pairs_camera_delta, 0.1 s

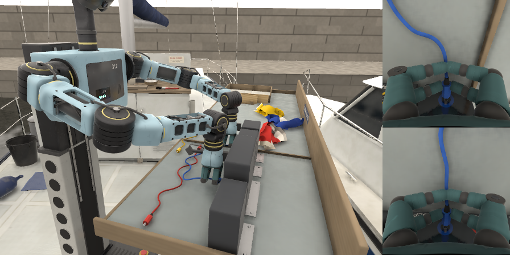R 69 188 835, -1 94 35, 27 -34 90, 0, tips 19 -4 106, 19 5 107, -19 12 108, -19 -12 107. L 160 94 1086, -1 94 35, 29 -33 90, 0, tips 19 5 107, 19 -5 106, -19 -11 107, -19 12 107. Base. Camera 493, 1 -94 -35

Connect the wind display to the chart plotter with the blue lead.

R: position x=+16 y=+2 z=-5 rotation rx=+0.0 ry=+0.1 rz=-0.1 grip=+1 thumb thumb_x=+0 thumb_y=+14 thumb_z=-14 index index_x=+0 index_y=-21 index_z=-24 middle middle_x=+0 middle_y=-23 middle_z=-25 ring ring_x=+0 ring_y=+23 ring_z=-24 | L: position x=+16 y=+2 z=-5 rotation rx=+0.0 ry=-0.1 rz=-0.2 thumb thumb_x=+0 thumb_y=-14 thumb_z=-15 index index_x=+0 index_y=+20 index_z=-23 middle middle_x=+0 middle_y=+23 middle_z=-25 ring ring_x=+0 ring_y=-23 ring_z=-25 | base forward=+0 left=+0 turn_left=+0.0
